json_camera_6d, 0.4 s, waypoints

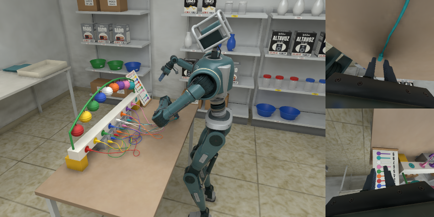R -23 -252 1980, -56 75 34, 7 46 -89, 22. L 104 58 1760, 42 55 72, -68 -34 65, 22. Base. Camera 890, -1 -89 -46
{"right": {"position": [-0.023, -0.252, 1.980], "rotation": [0.826, 0.470, 0.311, 0.073, 0.459, -0.886], "gripper": 0.022}, "left": {"position": [0.104, 0.058, 1.760], "rotation": [-0.600, 0.767, -0.229, -0.679, -0.336, 0.653], "gripper": 0.022}, "base": [0.000, 0.000, 0.000]}

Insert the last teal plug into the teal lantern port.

{"right": {"position": [-0.022, -0.252, 1.980], "rotation": [0.826, 0.470, 0.311, 0.073, 0.459, -0.886], "gripper": 0.022}, "left": {"position": [0.104, 0.066, 1.764], "rotation": [-0.596, 0.768, -0.233, -0.682, -0.332, 0.651], "gripper": 0.000}, "base": [0.000, 0.000, 0.000]}
